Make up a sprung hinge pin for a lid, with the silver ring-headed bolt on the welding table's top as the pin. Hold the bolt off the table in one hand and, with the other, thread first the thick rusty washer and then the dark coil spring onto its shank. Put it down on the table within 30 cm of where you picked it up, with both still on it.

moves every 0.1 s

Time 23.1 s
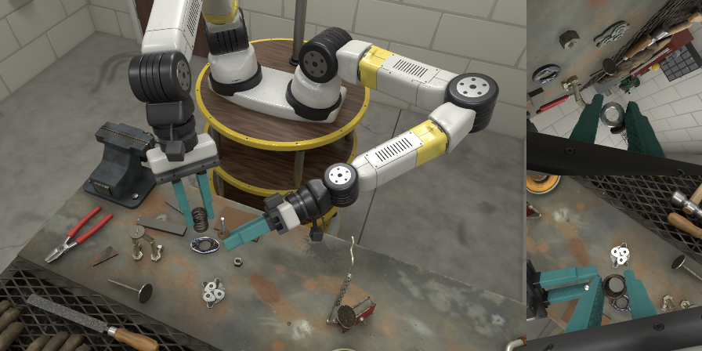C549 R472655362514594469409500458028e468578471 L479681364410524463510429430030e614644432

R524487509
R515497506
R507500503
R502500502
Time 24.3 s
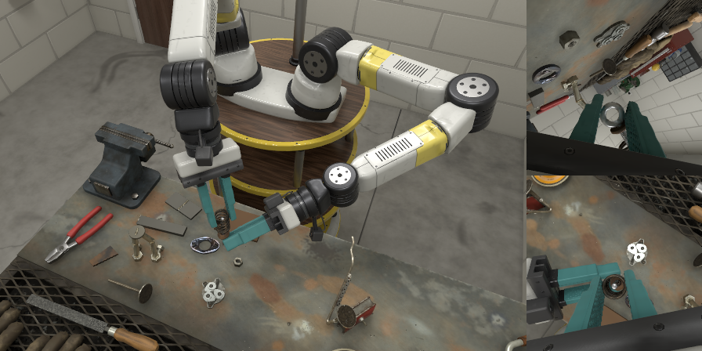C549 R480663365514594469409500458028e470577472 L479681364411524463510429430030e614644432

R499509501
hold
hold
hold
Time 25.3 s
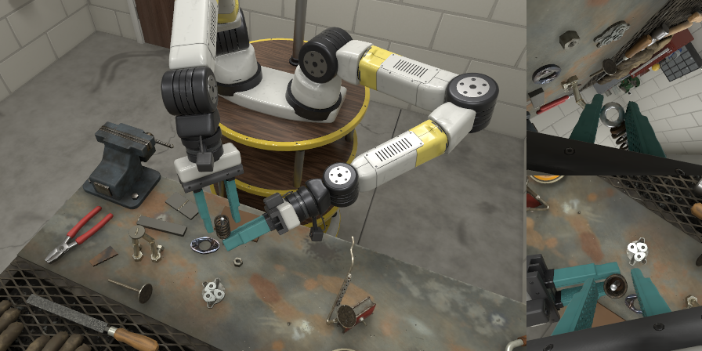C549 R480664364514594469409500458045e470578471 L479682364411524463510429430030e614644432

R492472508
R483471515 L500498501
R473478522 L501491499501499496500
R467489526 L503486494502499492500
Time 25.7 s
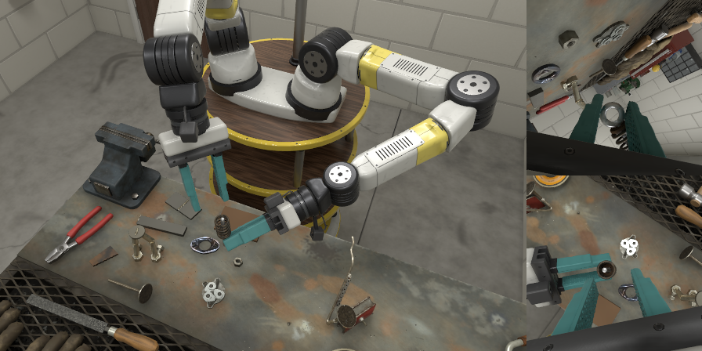C549 R473653370514594469409500458045e467573478 L480680363411526462509430430030e613639432

R465494527 L507497484503498487500
R468495525 L513512473503497483500
R475497520 L516518468503497482500
R483498514 L518519468504497482500
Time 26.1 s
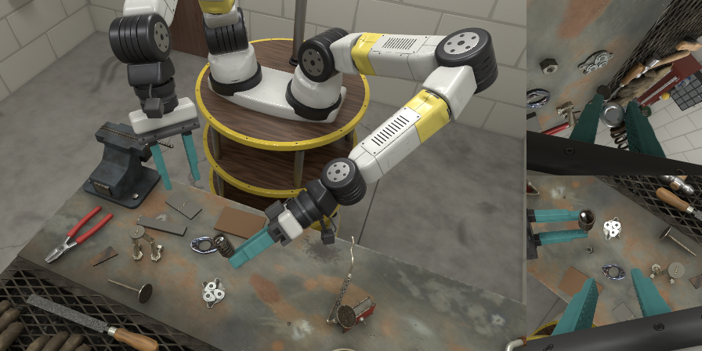C549 R459651380515594469409500458045e461569487 L485684352421548461495432426030e600614430

R492499508 L518520467504497482500
L518520467504497481500e445470487
L518520467504497481500
L517520470503497481500
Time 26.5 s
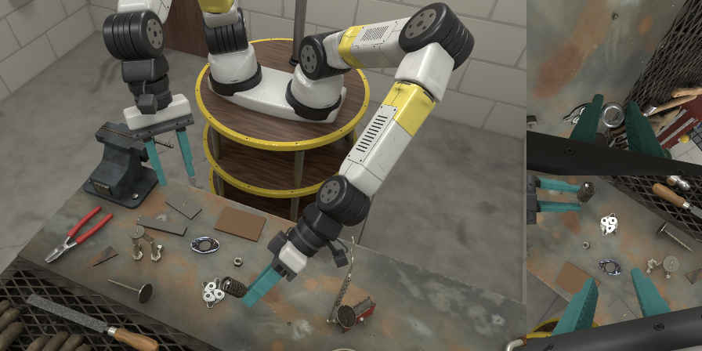C549 R457651382514594469409500458045e461568489 L493693337439570463480441422030e577601425

L511519481503497482500
L505517493504498482500
L502511499504500482500
L501506501504500481500
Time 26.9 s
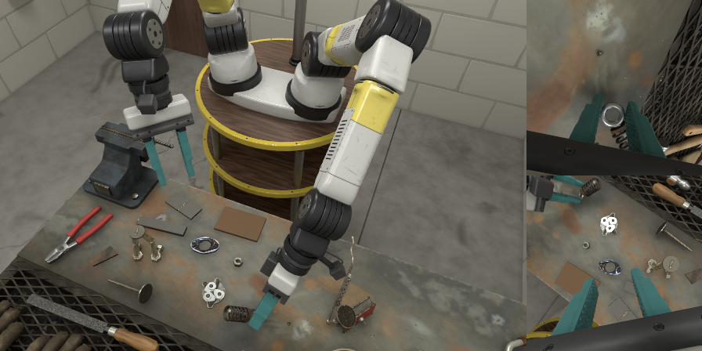C549 R457651382514594469409500458045e461568489 L496700331460585466468452418030e555596423

L500504503504500482500
R499499502 L500503503504500483500
L500504503504500485500
L499504502504500486500
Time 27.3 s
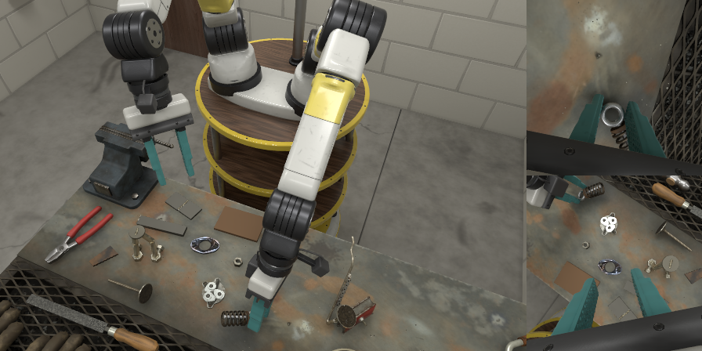C549 R457651382514594469409500458045e461568489 L496701331483594472457467416030e537595423

L500503502503500487500
L500502502503500487500
L500502502503500487500
L500502502503500487500
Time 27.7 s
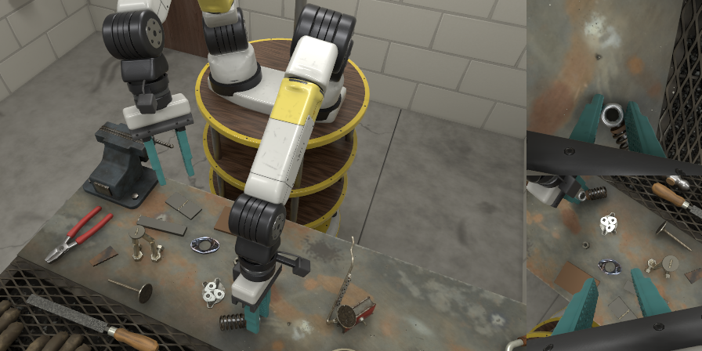C549 R457651382514594469409500458045e461568489 L496703331502597476452480414030e525599422

L500501502503500489500
L500501502502500492513
L500500501501500496500
hold
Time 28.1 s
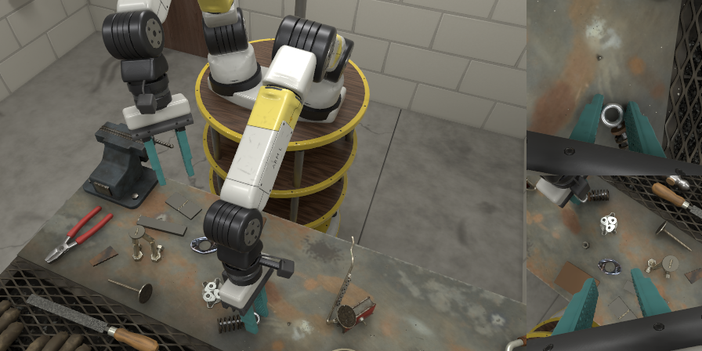C549 R457651382514594469409500458045e461568489 L496703331514597480450489414030e518603421

hold
hold
hold
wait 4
R501499501 L499499502
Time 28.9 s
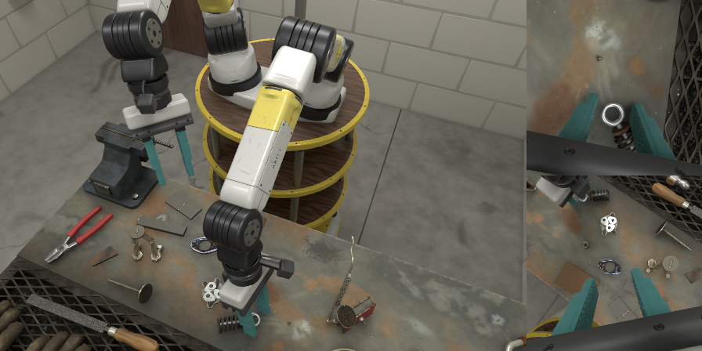C549 R457651382514594469409500458045e461568489 L496703331514597480450489414043e518603421

hold
R501500501
hold
hold
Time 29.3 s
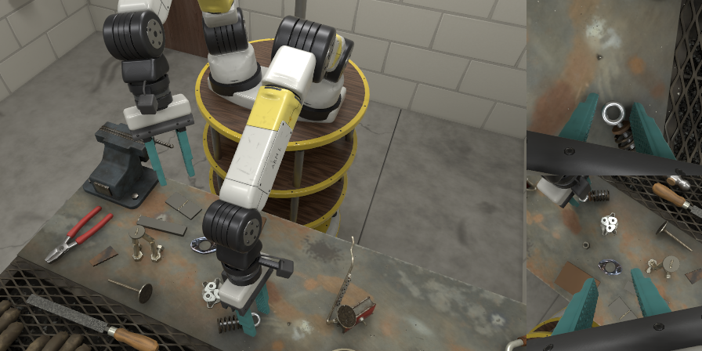C549 R457651382514594469409500458045e461568489 L496703331514597480450489414043e518603421

L500489501
L501478503
L502468508
L503463513
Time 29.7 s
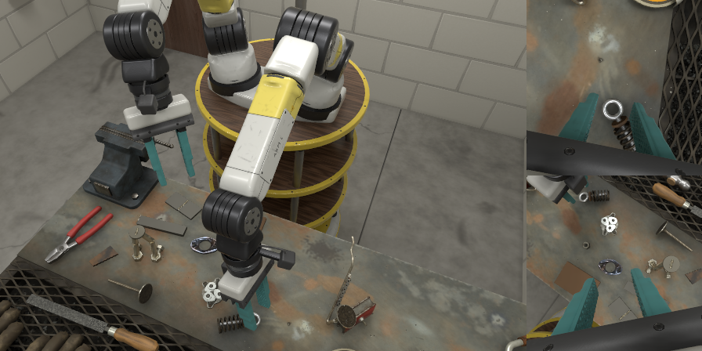C549 R457651382514594469409500458045e461568489 L497695333514597480450489414043e519599423

L504462517
L506466520
R500499501 L505473516
L503482511
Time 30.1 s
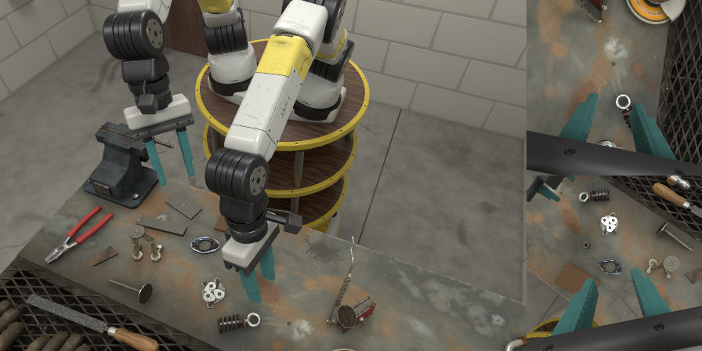C549 R457651382514594469409500458045e461568488 L499680340514597479450489414043e523588432

L501492507
L500497503
hold
hold
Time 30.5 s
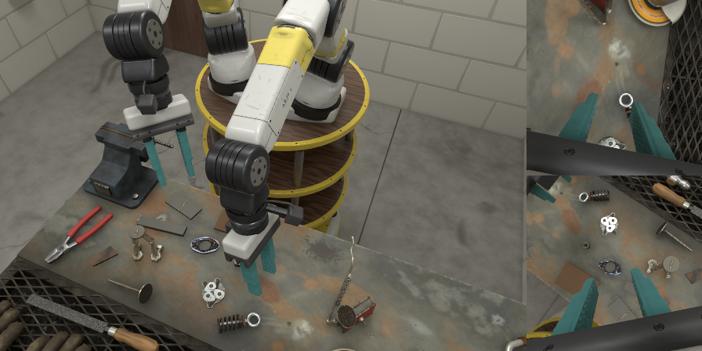C549 R457651382514594469409500458045e461568488 L499678341514597480450489414043e523587433

L500499501
hold
hold
hold
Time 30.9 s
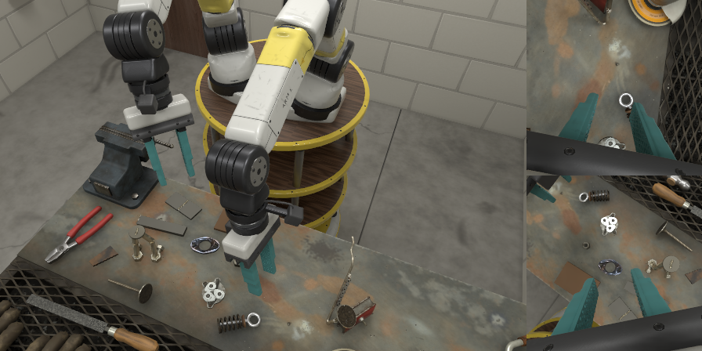C549 R457651382514594469409500458045e461568488 L499678341514597480450489414043e523587433

hold
hold
hold
hold
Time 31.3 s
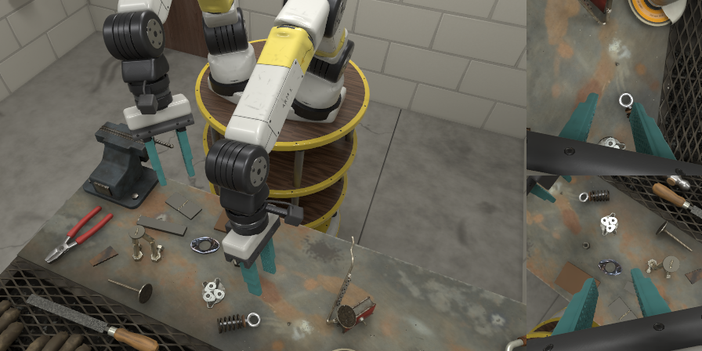C549 R457651382514594469409500458045e461568488 L499678341514597480450489414043e523587433

done
